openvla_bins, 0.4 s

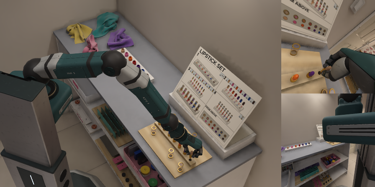R 230 273 1600, -1 70 71, 97 17 -15, 8, tips 16 35 124, 24 57 125, 6 58 125. Base. Camera 1401, 1 -70 -71

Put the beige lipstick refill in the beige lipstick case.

106 73 144 128 116 115 0 127 130 128 128 127 128 128 127 127 128 128 128
